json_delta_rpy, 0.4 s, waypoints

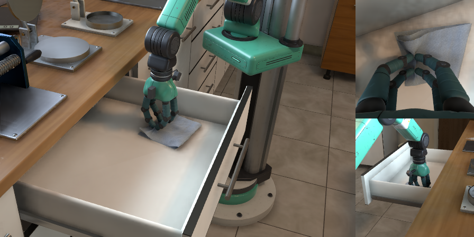R 580 247 751, 0 0 -100, -37 93 0, 1, tips 19 -10 145, 18 7 146, -18 7 147, -18 -9 146. Camera 1143 1090 1433, -50 -67 -55, -82 57 5

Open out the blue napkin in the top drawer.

{"arm": {"position": {"x": 0.0, "y": 0.0, "z": -0.5}, "rotation": {"roll": 0.0, "pitch": 0.1, "yaw": 0.0}, "grip": 0.16, "thumb": {"thumb_x": 0.0, "thumb_y": -8.8, "thumb_z": 1.0}, "index": {"index_x": 0.0, "index_y": 11.0, "index_z": 1.0}, "middle": {"middle_x": 0.0, "middle_y": 11.0, "middle_z": 0.0}, "ring": {"ring_x": 0.0, "ring_y": -9.0, "ring_z": 0.0}}}
